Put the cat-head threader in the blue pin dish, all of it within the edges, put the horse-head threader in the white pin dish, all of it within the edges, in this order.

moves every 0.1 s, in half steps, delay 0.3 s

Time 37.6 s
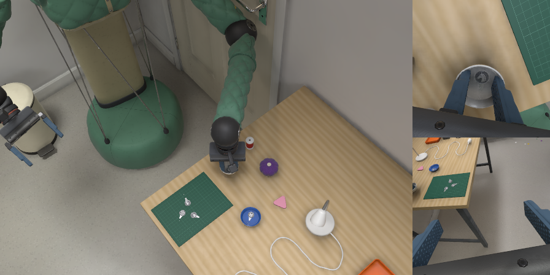C558 R359773415566551446436503424110e248826506 L492828422501600495400501504030e508798548

L500498502500500500540
L502496502500500500540
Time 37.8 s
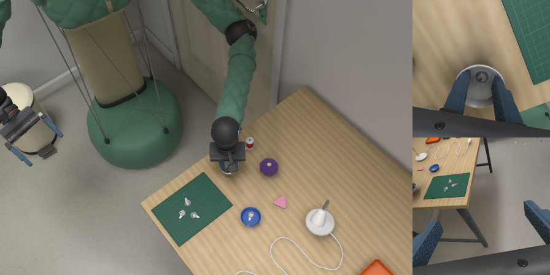C558 R359773415566551446436503424110e248826506 L492828422501600495400501504030e508798548

L502496502500500500540
L500496504498500500540
L500496504498500500540
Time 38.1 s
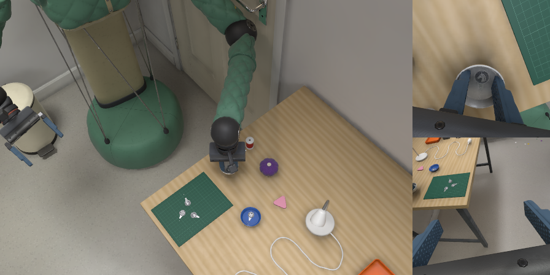C558 R359773415566551446436503424110e248826506 L492828422501600495400501504030e508798547

L500496502500500500540
L500496502500500500540
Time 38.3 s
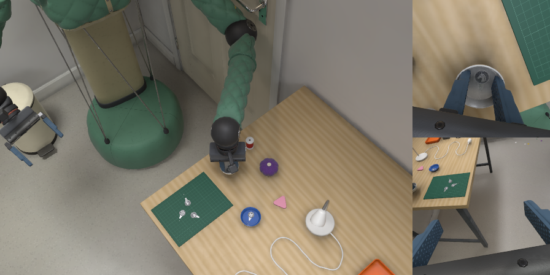C558 R359773415566551446436503424110e248826506 L492828422501600495400501504030e508798548

L500498502500500500540
L500498504500500500540
